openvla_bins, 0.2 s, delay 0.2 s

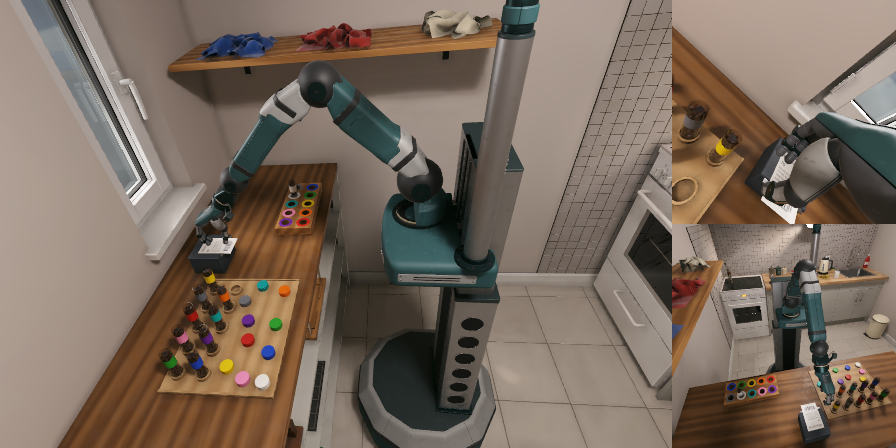R -368 51 1134, 10 77 63, -99 2 14, 38, tips 15 20 124, 22 73 125, 4 73 126. Base. Camera 870, -10 -78 -62

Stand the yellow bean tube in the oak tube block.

121 145 121 128 123 125 101 128 128 128 128 128 128 128 128 128 128 128 128
